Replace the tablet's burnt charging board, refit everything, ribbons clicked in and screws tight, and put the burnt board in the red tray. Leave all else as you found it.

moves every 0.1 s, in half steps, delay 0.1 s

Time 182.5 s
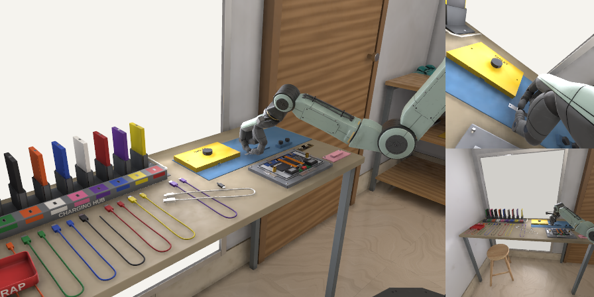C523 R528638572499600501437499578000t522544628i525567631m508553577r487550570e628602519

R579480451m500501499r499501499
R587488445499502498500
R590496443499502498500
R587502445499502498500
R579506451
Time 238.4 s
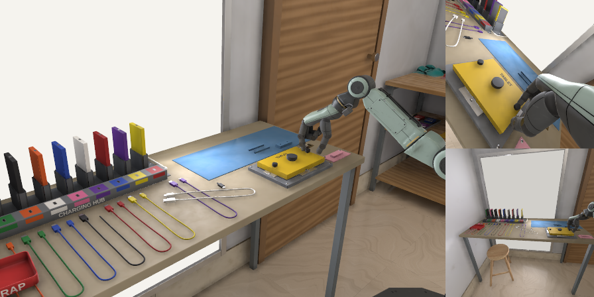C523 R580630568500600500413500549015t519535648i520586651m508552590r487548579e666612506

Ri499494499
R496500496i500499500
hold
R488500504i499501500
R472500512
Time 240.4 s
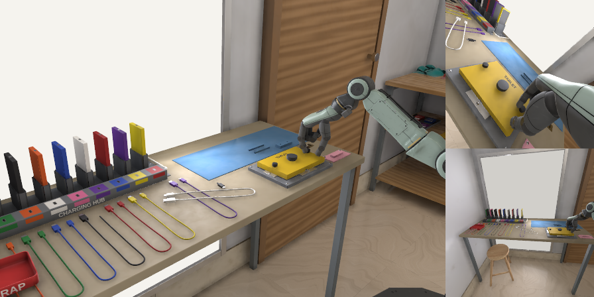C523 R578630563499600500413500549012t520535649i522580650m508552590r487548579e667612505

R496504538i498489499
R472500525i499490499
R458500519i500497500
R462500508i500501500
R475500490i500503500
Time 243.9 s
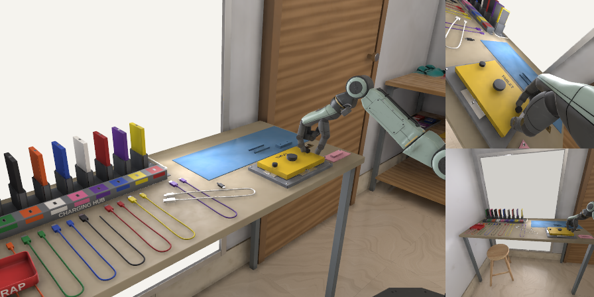C523 R578630568500600500413500549014t520534649i522582651m508552590r487548579e664612507

R464500509i498499500
R469500480i499500500
R479500468
R480500465t507502500i499501500
R490500462t514502501i500501500
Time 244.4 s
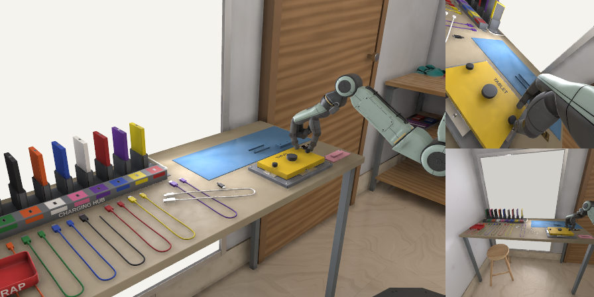C523 R572631572501600500414500550014t510532648i520578650m508552590r487548579e659611511

R510500459t518504501
R527500457t524504502
R535502467t518506500
R534500492t501500500
R527500518t495499500
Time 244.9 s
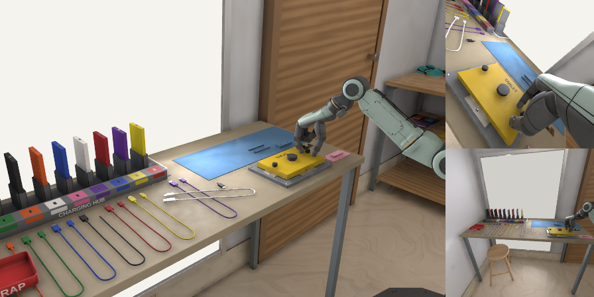C523 R574630563500600501413500550011t523535649i521578650m508552590r487548579e665612505

R522502529
R522502536t497499500
R515502544i498500500
R497502553i496500500
R482502558
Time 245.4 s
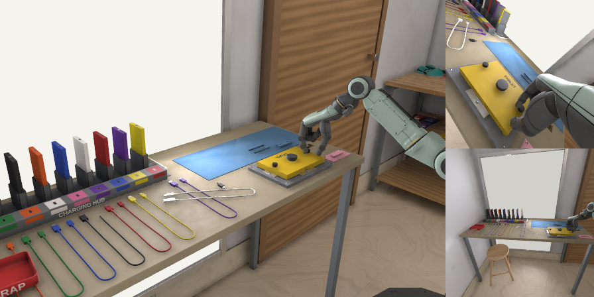C523 R578630564499600499412500547011t520534649i525577650m508552590r487548579e666612506

R475502557i494502500
R467500519
R470500481
R476500463
R478500462
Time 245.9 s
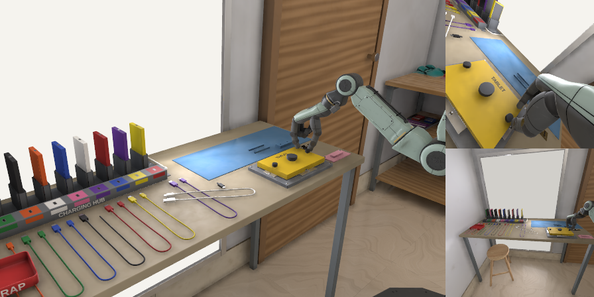C523 R573631574500600500414500550012t518534649i520578650m508552590r487548579e659611512

R482500469t514501502
R487500475t517503502i500500499
Rt524504502i500500499
Rt528505502i500501500
Rt532506502i500501501
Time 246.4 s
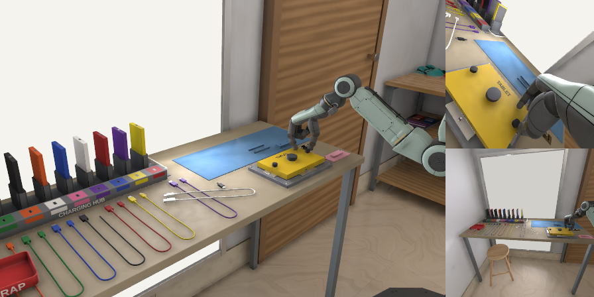C523 R570630569501600501413500550014t499532646i521578649m508552590r487548579e659611511

R500502478t535507501
R515506468t537508500
R524510477t534508499
R521512507t508501500
R516500523t488496502
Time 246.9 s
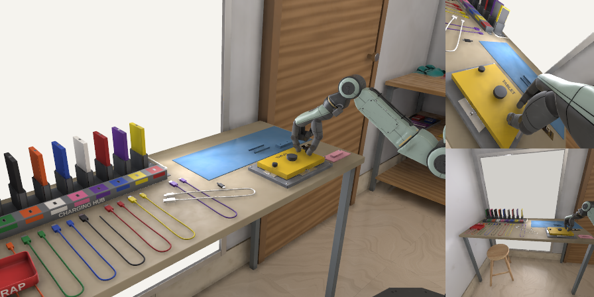C523 R573631565501600500413500549008t535539647i521579650m508552590r487548579e662612508

R510500515t485495502
R502498504t488497501
R499492498
R500484500
R500478500
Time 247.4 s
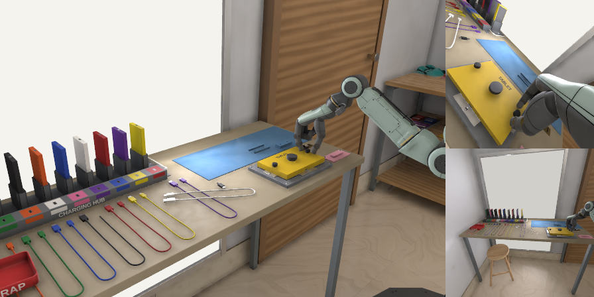C523 R575630568500600500413500550012t520534649i521579650m508552590r487548579e663612508

R500480500
R499484498
R499490498
hold
R500498500
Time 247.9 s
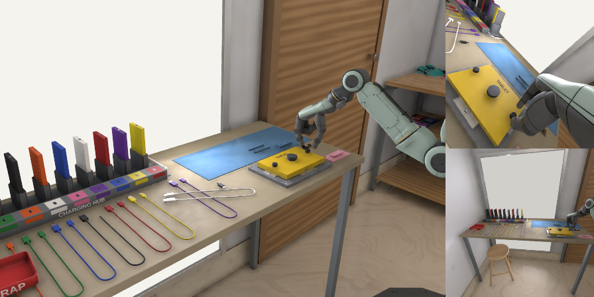C523 R575625568500600500414500550012t519534649i521579650m508552590r487548579e661612510

hold
hold
Rt500498500i499502500
Rt500489502i499513502
Rt500473502i499527502
Rt500463499i499539498
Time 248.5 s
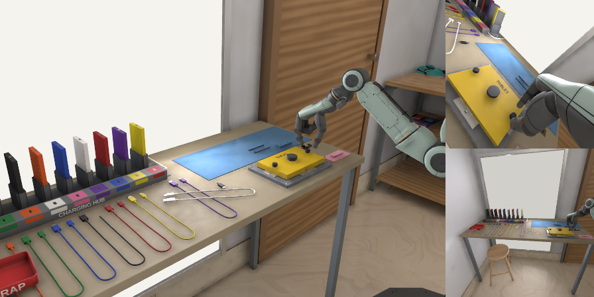C523 R575625568500600500414500550014t519533649i520580651m508552590r487548579e661612510

Rt500467497i500529497
Rt500479496i500517496
hold
hold
hold
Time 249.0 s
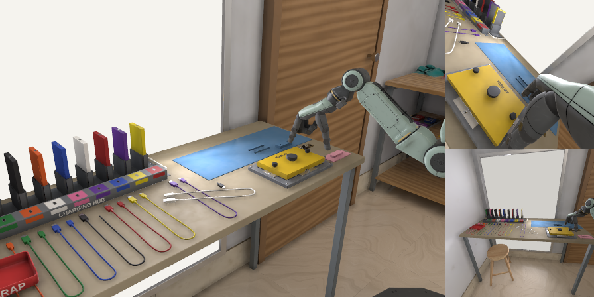C523 R575625568500600500414500550080t519488648i519622649m508552590r487548579e661612510

R501500502t500508501i500497500
Rt500511501i500494500
R501502506500502500500t500513501i500492500
R500502513501504502500t500511500i500492499
R502504521501506502500t500511500i500492499
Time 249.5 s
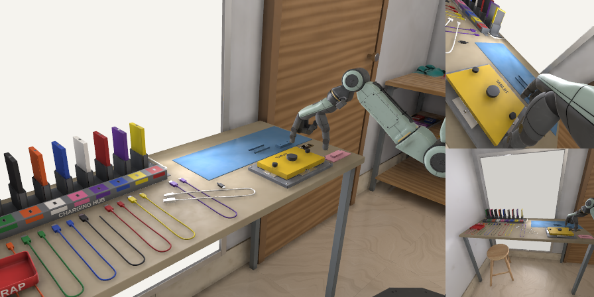C523 R575625569500600500414500551065t519499648i520614650m508552590r487548579e661612510

R505508527501508502500t500509499i500491500
R506512535501508502500t500509493i500491495
R506514542504510503500t501511486i500490490
R506514546504512503500t502509484i502491485
R509516549504514503500t502506488i502491486
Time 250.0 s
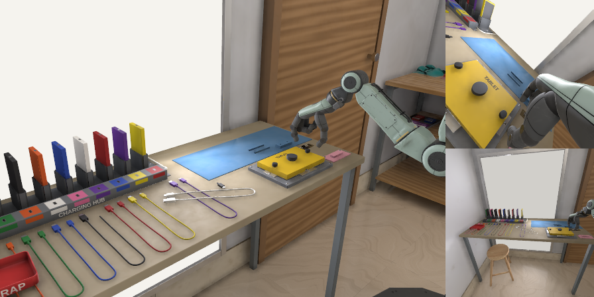C523 R576628577498600501418498557039t520516641i520597644m508552590r487548579e660611511

R509516549504514503500t501506494i502491492
R507518550504512503500t500507498i501491497
R506520548502512504500t500509499
R506520544502512504500t500506500i500498499
R505518536504510503500t500497500i500498499m500500499
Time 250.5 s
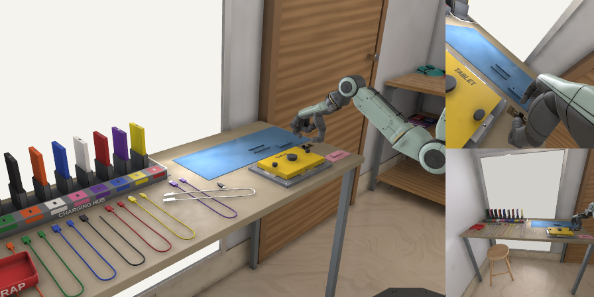C523 R578633591496600503426495567020t522528629i523582631m508552590r487548579e659611514

R505518527504508503500t500497500i500498500m500501500
R503518519503506501500t500501499i500498500m500501500
R502516513t500504499m500500501
R501514506t501503500
R502514504t501502499i501497499m500500499
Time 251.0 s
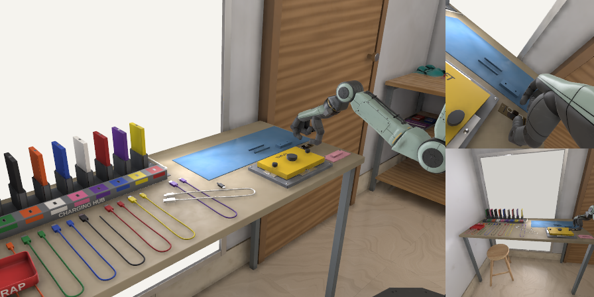C523 R579638598495600505430492571017t522530628i523580630m508553590r487548579e659611515

R501512502501502502500t501500500i500499500m500500499
R500510500
R499508498500500500500t500503499i500497499m500500499r500500499
Rt499500500i500499500m500500501r500500501
Rt500501501i500501501m500500501r500500501
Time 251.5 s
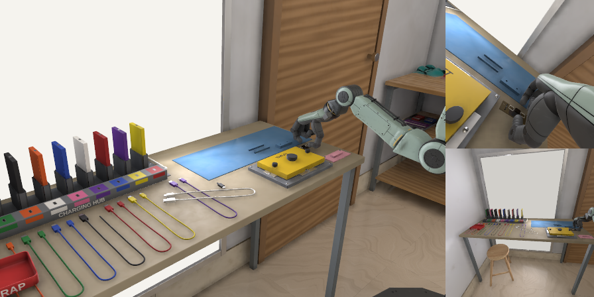C523 R579641599494600505431492572014t523532628i523579630m508553589r487548579e660611514

Rt500500501
Ri500501500
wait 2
R500504500
R501508502
R501510502
R500510500
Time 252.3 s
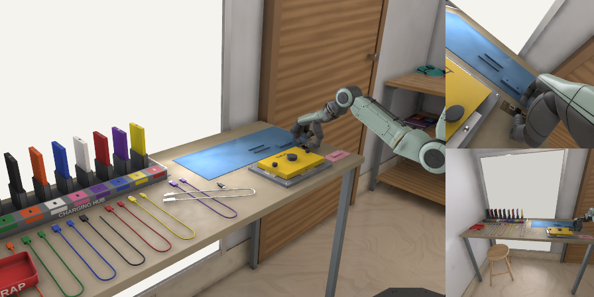C523 R579642599494600505431492572014t522533629i523579630m508553590r487548580e660611514

R500508500
R500504500
hold
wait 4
Rt500503500i500497500
Rt500505500i500495500
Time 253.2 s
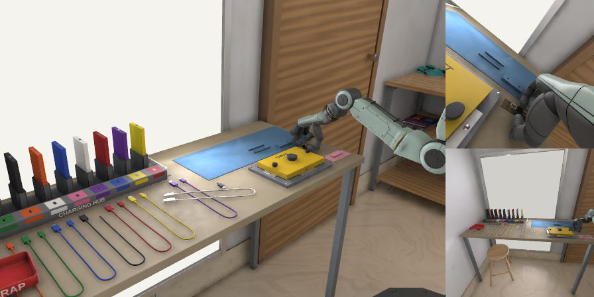C523 R579644599494600505431492572014t522533629i523579630m508553590r487548580e660611514

hold
Ri501495500
Ri501495500
Rt500498499i500499499
Rt500501498i500498498m500500498r500500498
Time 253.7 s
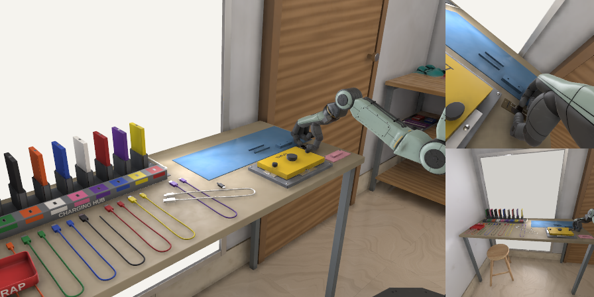C523 R579643599494600505431492572007t522537629i524574631m508553590r487548580e660611514

Rt501504498i501497498m500500496r500500496
Rt501505498
Rt501506498i501495498m500500496r500500496
R500496500i500494498m500500496r500500497
R500494500m500500496r500500497
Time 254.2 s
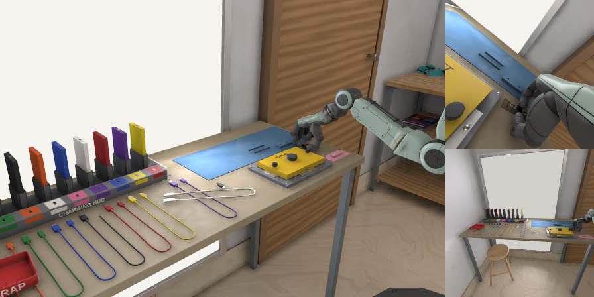C523 R579644599494600505431492572007t523537628i525574630m508553585r487548576e660611514

R500488500m500500496r500501497
R500480500m500500496r500501497
R500474500
R500470500m500500497r500501497
R500464500
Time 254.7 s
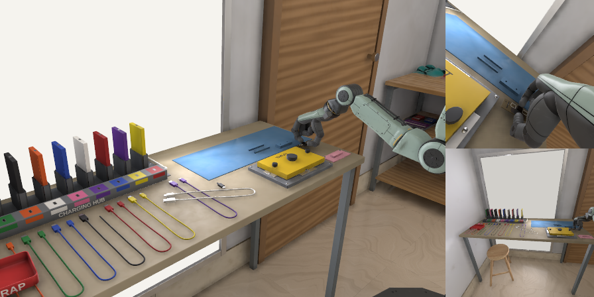C523 R579639599494600506431492572008t523536629i524573631m508553579r487549571e659611514

R500458500m500501498r500501498
R502456499
R500454500r500501499
R500452500
R499452498
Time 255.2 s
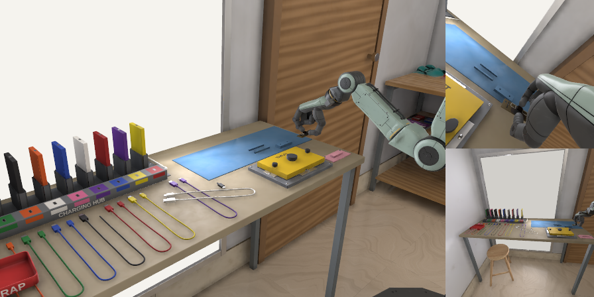C523 R579628599494600506431492572008t523536629i524573631m508554576r487551568e657610518

R500450500
R500450500
R500454500
R500456500
R500458500
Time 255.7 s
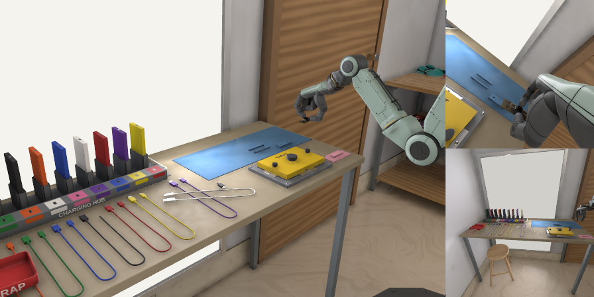C523 R579614599494600506431492572008t523536629i524573631m508554576r487551567e652609523

R500462500
R500468500
R500472500
R500478500
R500486500
